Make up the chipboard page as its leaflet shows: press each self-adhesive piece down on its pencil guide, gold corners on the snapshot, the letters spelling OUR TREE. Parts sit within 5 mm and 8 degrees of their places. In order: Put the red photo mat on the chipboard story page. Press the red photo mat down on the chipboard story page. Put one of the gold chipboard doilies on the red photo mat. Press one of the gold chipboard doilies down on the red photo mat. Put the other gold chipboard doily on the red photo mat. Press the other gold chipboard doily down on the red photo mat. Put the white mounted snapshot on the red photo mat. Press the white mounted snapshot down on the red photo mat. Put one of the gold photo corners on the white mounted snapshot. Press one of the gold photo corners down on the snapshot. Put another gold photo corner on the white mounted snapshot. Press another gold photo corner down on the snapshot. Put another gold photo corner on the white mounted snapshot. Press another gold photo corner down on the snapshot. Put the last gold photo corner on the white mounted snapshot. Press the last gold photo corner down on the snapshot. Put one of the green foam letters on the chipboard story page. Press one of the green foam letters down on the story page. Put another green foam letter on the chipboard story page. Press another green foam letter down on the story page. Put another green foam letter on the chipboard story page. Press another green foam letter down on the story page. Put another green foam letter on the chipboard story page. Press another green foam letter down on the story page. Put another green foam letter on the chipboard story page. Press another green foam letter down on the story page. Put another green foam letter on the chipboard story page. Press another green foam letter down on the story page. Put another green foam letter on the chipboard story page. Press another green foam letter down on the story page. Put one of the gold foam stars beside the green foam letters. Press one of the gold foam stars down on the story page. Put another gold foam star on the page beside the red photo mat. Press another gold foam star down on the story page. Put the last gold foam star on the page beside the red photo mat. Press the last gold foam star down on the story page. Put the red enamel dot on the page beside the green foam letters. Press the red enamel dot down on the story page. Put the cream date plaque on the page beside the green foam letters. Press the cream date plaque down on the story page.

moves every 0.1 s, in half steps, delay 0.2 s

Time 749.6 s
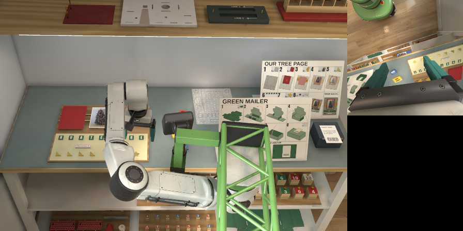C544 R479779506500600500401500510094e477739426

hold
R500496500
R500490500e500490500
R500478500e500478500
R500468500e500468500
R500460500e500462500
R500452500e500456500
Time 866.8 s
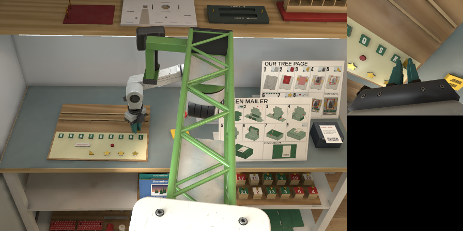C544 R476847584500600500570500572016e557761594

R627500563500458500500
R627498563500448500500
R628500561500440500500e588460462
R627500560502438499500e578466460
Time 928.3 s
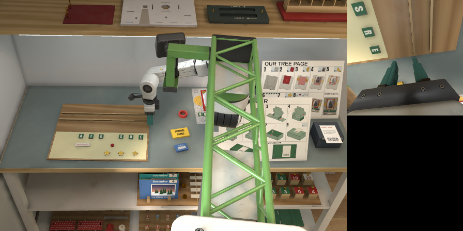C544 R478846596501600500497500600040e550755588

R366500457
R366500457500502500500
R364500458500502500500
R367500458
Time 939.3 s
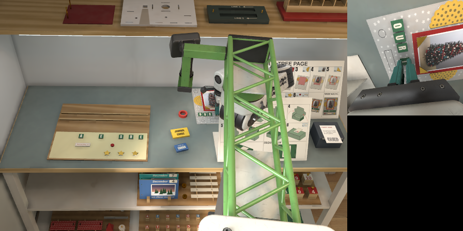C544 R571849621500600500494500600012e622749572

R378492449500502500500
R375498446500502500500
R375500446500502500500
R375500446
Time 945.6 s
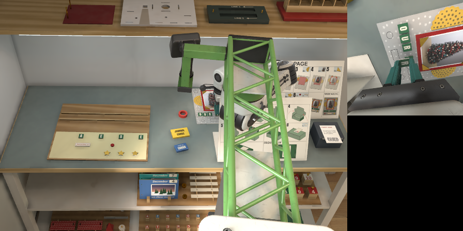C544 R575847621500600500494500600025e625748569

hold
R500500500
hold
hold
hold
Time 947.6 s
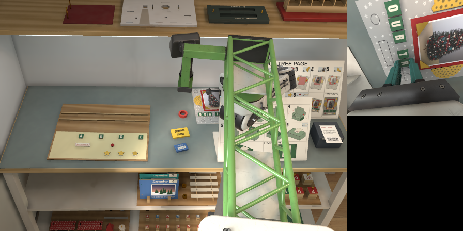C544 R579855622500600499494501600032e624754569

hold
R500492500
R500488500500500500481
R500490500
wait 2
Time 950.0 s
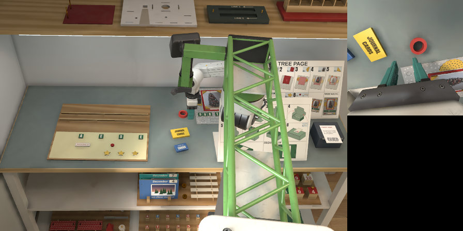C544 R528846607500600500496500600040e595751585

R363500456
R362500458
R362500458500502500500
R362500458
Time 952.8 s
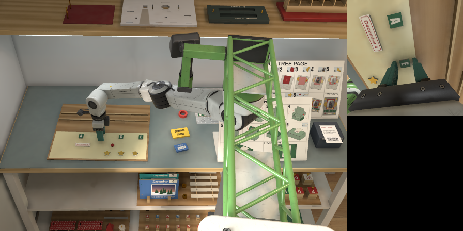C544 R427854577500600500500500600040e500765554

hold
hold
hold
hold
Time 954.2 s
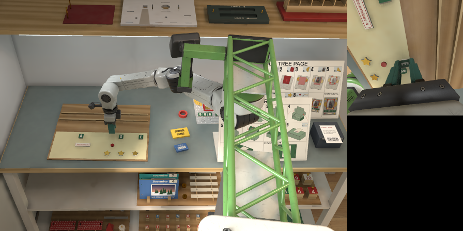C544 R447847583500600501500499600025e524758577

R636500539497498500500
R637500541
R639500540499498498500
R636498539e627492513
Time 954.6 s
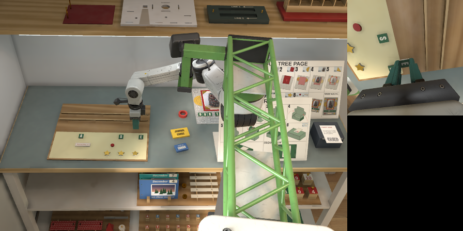C544 R476847591499600500498500600025e552756587

R634498541
R634500541499498498500
R635500538
R635500538500498500500
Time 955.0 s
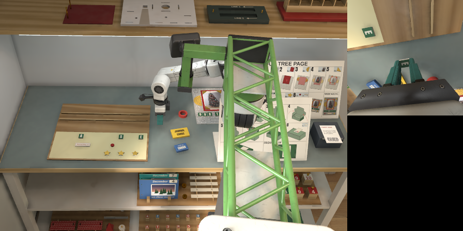C544 R505847600500600500497500600025e579753588

R634500541
R634500541
R634500541500498500500
R634498541
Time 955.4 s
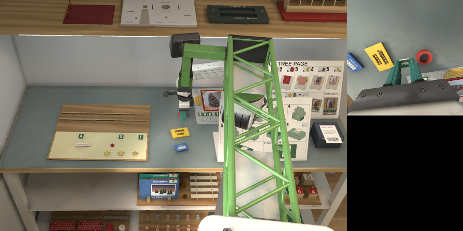C544 R533847607500600500496500600025e602750583

R636500539499498498500
R633500539
R632500540
R630500539502498499500
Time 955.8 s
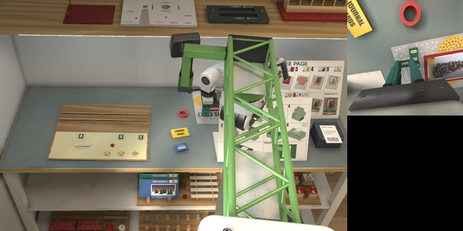C544 R561847616500600499495501600025e620748574

R608508531
R573518522
R537518510500500500500
hold
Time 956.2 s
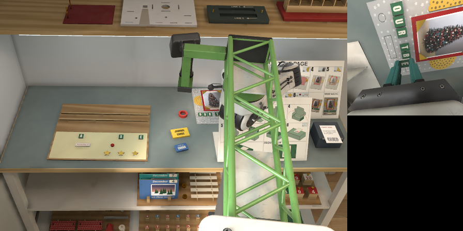C544 R584848622500600500494500600025e628749566

hold
hold
hold
R498512501
R498524504
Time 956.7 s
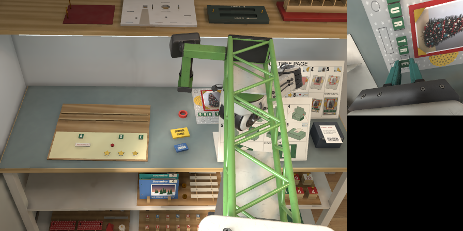C544 R586850622500600500494500600025e629749566

R497528503
R498520501500500500510
R500510500500500500506
R500502500
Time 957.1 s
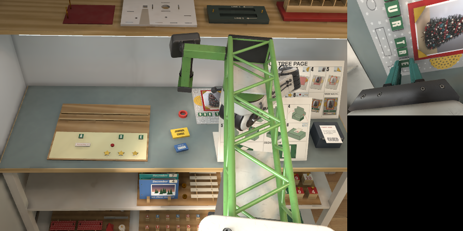C544 R585854623500600500494500600025e627753567

hold
hold
hold
hold
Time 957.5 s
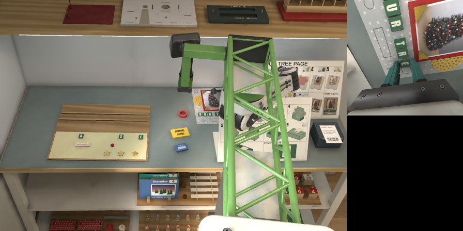C544 R585855623500600500494500600031e627753567

hold
R500494500
R500488500500500500481
hold
R500496500
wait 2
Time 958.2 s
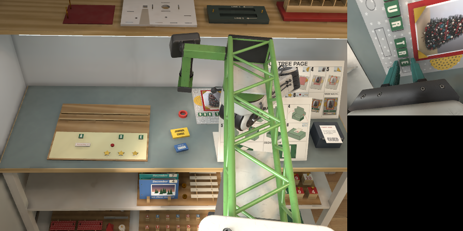C544 R585853623500600500494500600031e627752567

hold
hold
R502506499
R502514499
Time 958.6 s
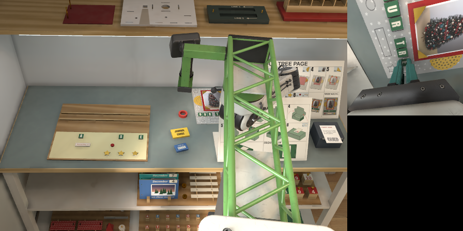C544 R585853623500600500494500600012e627752567

R499512498
hold
hold
R497480500
R489456496500500500528
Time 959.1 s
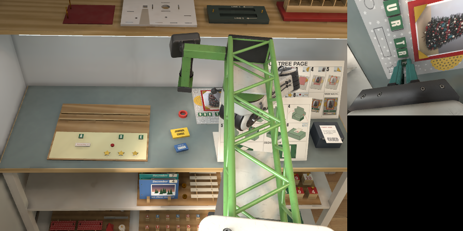C544 R585854623500600500494500600012e627753567

R453448485
R411464473
R382482464500502500500
R374490457e450500537
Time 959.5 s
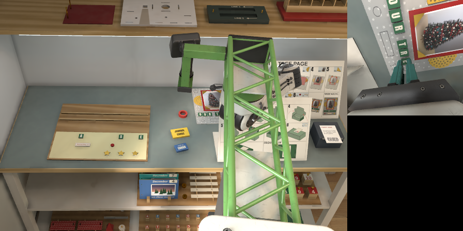C544 R579847621500600500494500600018e626747569

R372496451500502500500
R371498450500502500500
R371498450500502500500
R372500446498502501500
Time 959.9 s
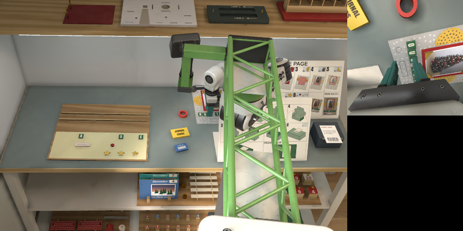C544 R552845612500600500496500600040e613747578

R374500444498502501500
R374500444500502500500
R374500442500502500500
R376500440500502500500
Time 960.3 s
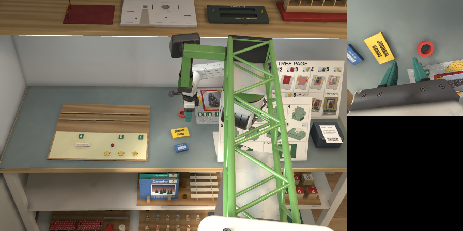C544 R525845601500600500497500600040e594750586

R377500442500502500500
R376500440500502500500
R379500441501502502500
R385502443501502502500
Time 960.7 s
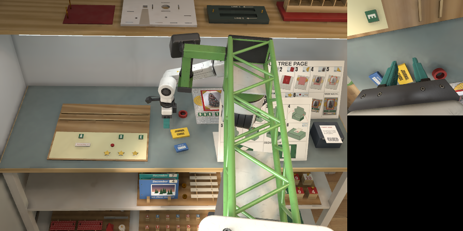C544 R499845589501600500499500600040e571753589

R411508455500502500500
R440510470
R469506485
R489502493
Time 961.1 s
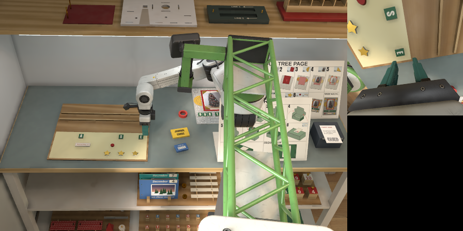C544 R478847579501600500500500600040e552756587

hold
hold
hold
hold
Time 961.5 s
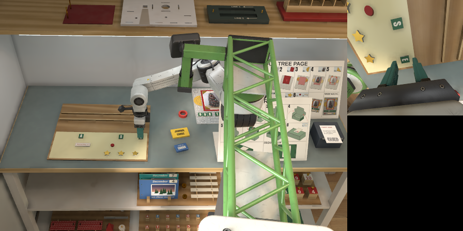C544 R475847578500600500500500600040e550757586

R503500500
hold
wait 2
R502516499
R502530499
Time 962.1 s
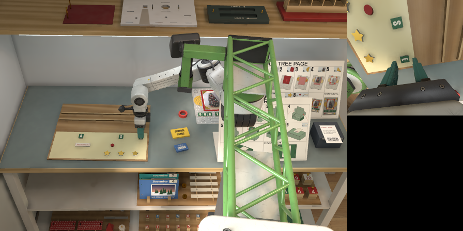C544 R475847578500600500500500600040e551757587

R502534499
R502524499
R503514500
R501504502
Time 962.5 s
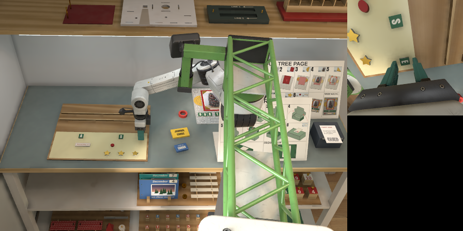C544 R476853577500600500500500600040e550760585

hold
R500500500500500500480
hold
hold
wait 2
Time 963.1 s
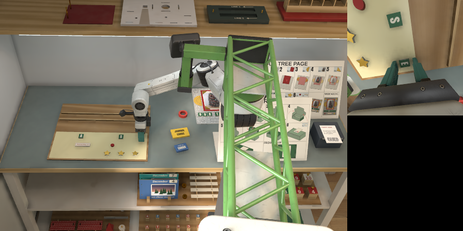C544 R476854578500600500500500600040e550761585

hold
R500498500
hold
hold
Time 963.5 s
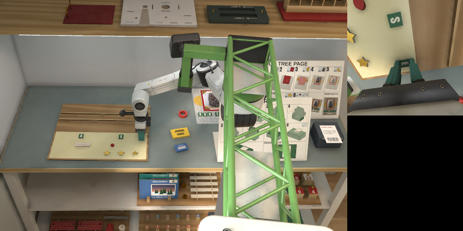C544 R476854578500600500500500600025e550761585

hold
R500482500
R507464499
R541462499
R581472499500498500500e581482515
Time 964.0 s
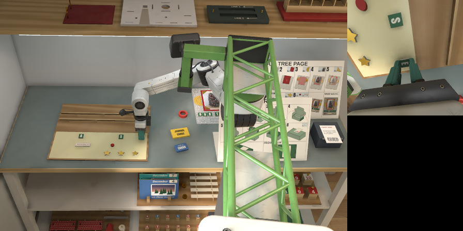C544 R476850578500600500500500600025e551758586

R611484508
R625494517
R628500533500498500500
R625500546
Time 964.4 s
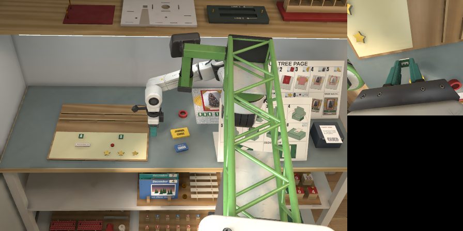C544 R497847579500600500499500600025e572754588

R620500558499498498500
R614498569499498498500
R610500577
R607498582500498500500
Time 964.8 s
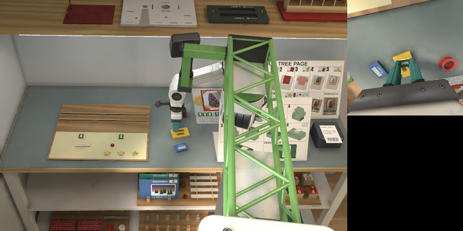C544 R523847590500600500498500600025e595750585

R607500580
R609500578500498500500
R612498573
R615498567500498500500
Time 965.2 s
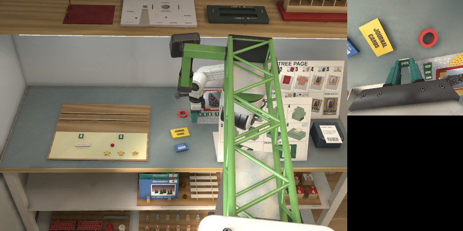C544 R546847607500600500496500600025e611747579

R620500558
R624500547503498500500
R626500534
R621502525500498500500
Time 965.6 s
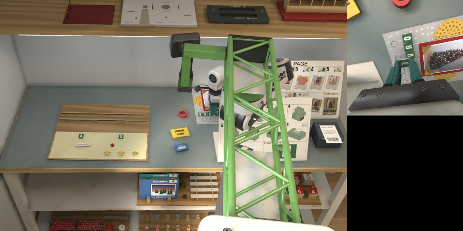C544 R571847619500600500495500600025e623746571

R592512516
R559518508
R528514502
hold
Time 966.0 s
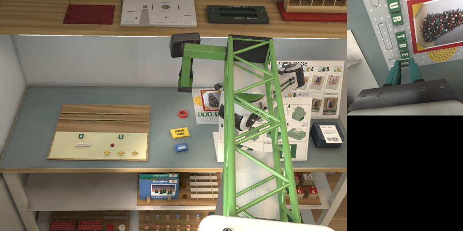C544 R591849623500600500494500600025e631748564

hold
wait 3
R497498500
hold
hold
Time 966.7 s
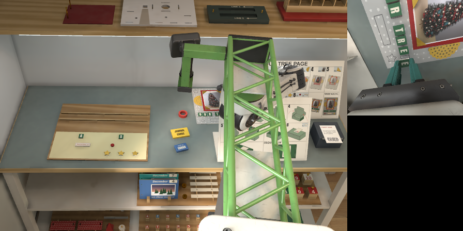C544 R592849623500600500494500600025e631748564

hold
R500514500
R498528501
R498530501
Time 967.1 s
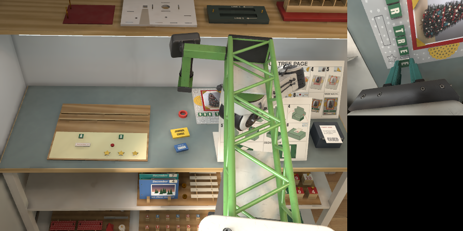C544 R592849623500600500494500600025e631749564

R500520500500498500510
R503510500500498500506
hold
hold
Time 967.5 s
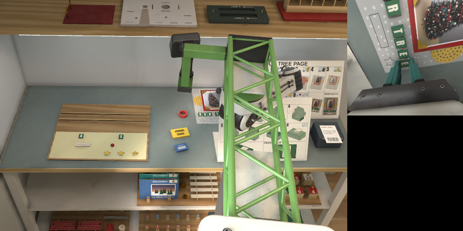C544 R592855623500600500494500600025e629752565

hold
hold
hold
hold
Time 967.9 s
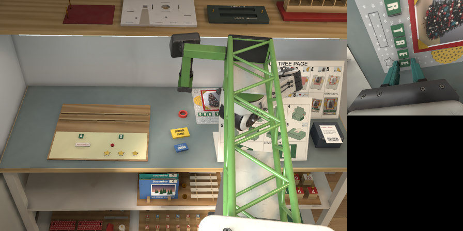C544 R592855623500600500493500600031e629752565

R499494498
R499488498500502500481
R500490500
hold
hold
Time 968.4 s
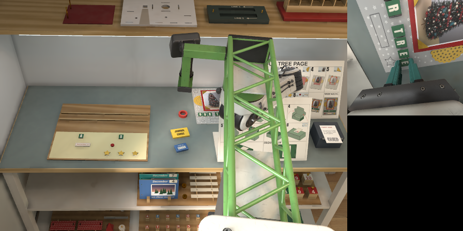C544 R592854623500600500494500600014e630751565

hold
R500506500
R500514500
R500512500
hold
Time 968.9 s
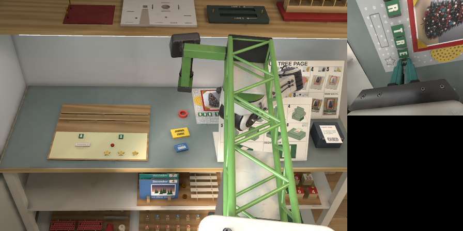C544 R592854623500600500494500600012e629752565

hold
R496480498
R485454497500504500531
R443448488502516499500
